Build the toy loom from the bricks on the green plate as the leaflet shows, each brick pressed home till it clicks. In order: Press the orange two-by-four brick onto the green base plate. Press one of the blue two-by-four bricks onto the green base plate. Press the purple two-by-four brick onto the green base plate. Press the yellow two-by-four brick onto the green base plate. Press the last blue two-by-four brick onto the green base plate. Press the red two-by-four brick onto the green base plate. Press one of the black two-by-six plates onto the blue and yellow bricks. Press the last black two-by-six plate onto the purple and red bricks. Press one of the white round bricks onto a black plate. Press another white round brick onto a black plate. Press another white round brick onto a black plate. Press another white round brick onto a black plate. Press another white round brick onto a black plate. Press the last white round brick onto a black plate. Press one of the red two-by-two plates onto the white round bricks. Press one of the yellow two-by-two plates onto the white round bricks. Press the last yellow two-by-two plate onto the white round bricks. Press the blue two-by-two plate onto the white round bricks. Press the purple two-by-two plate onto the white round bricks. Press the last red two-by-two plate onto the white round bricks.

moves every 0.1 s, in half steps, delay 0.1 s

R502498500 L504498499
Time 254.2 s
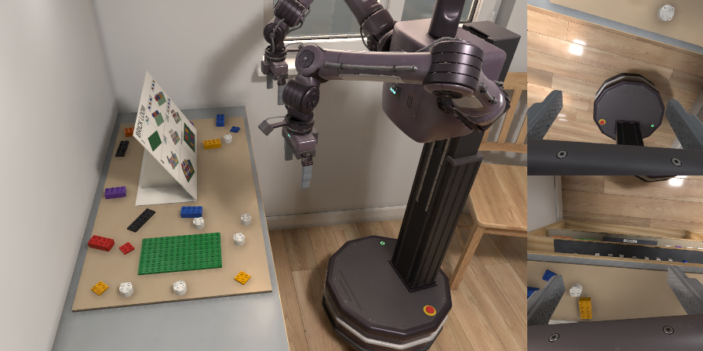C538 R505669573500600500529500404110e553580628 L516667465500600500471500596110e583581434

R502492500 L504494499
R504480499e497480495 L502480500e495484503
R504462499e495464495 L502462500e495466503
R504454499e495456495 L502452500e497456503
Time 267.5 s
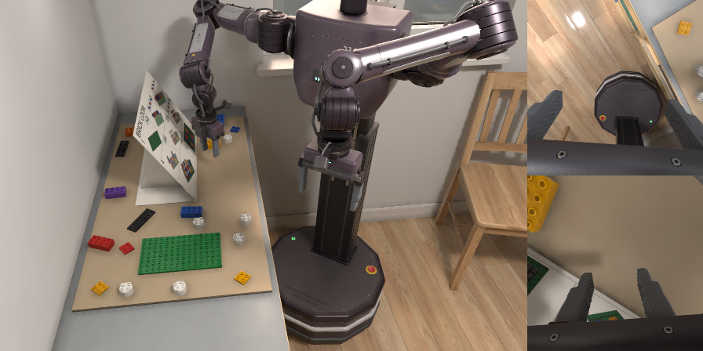C538 R449713556502600502574500433046e454614622 L530654426500600500413500549110e600569449

R481482603503512497500e577462550
R478476600503510497500
R474474599503508497500e565458530
R465472596e552456519
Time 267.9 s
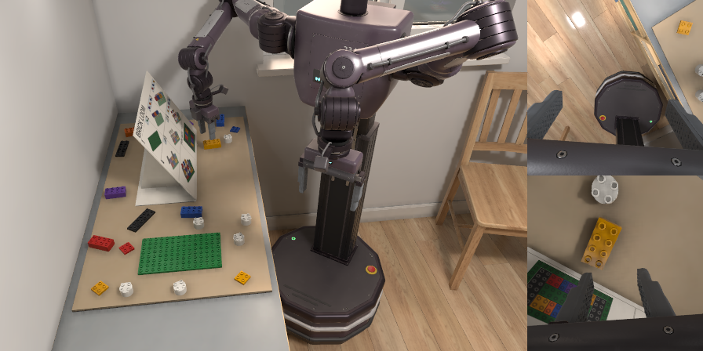C538 R445710578504600504567500426046e473608634 L530654426500600500413500549110e600569450

R458474594502504500500
R451476591e523464503
R447478588500502500500e504458493
R440482586500502500500e494476493
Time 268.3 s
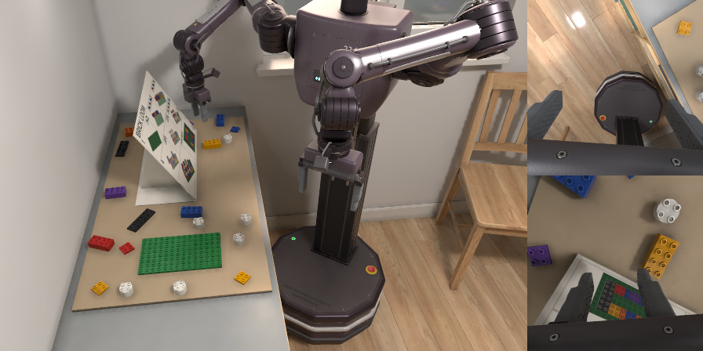C538 R436704599505600504565500424046e482599637 L530654426500600500413500549110e600569449

R433484581500504502500e486490493
R430486578500504502500e473500490
R427490573500504502500
R418494562499506502500
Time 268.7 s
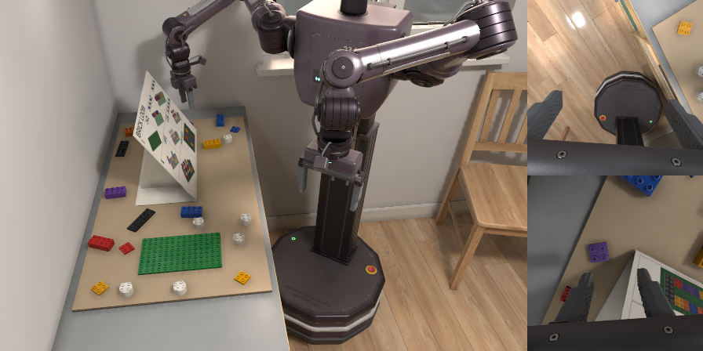C538 R421701618505600504563500422046e480595635 L530654426500600500413500549110e600569449

R411496551499508502500
R405502532499510504500
R402508511499514504500
R404516483499516504500
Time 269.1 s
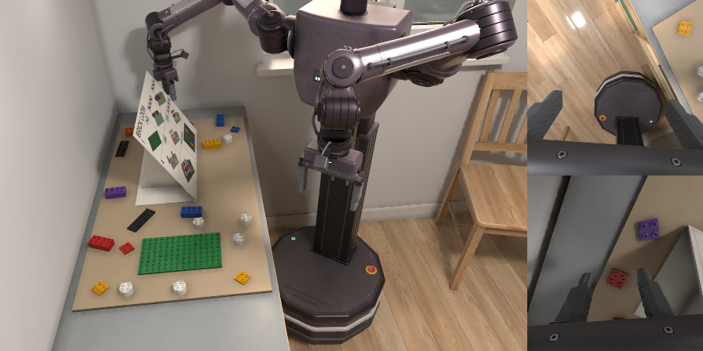C538 R402701629504600502559499419046e466598629 L530654426500600500413500549110e600569449

R410522457499518504500
R422528438501518504500
R434530429501518504500
R444532427499518504500
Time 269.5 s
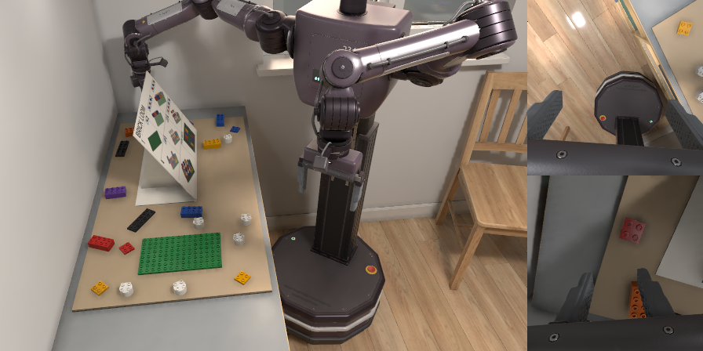C538 R381706622502600501548500412046e449606617 L530654426500600500413500549110e600569449

R454534433499516502500
R467530448500512502500
R481522463500508502500
R492510483
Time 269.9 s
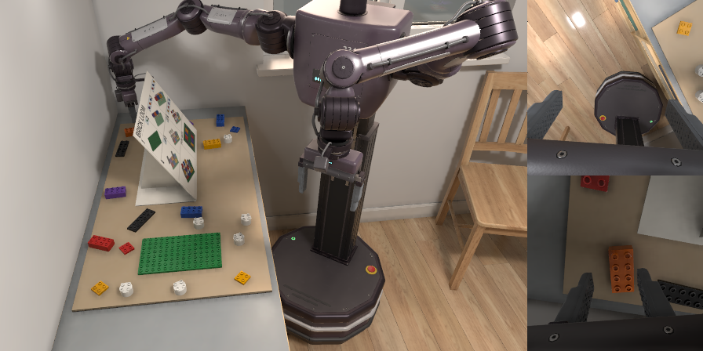C538 R370713607501600500537500407046e439613603 L530654426500600500413500549110e601569449

R501502498
R504498501
hold
R502502500
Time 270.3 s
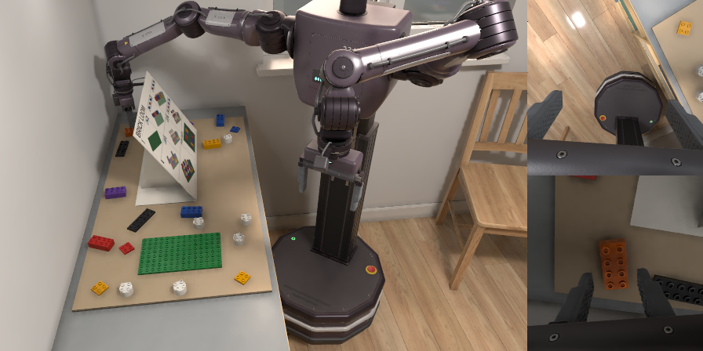C538 R369715605500600500535500406046e438614601 L530654426500600500413500549110e601569449

R502522500
R502540501
R503542503500498502500
R504532501500498502460
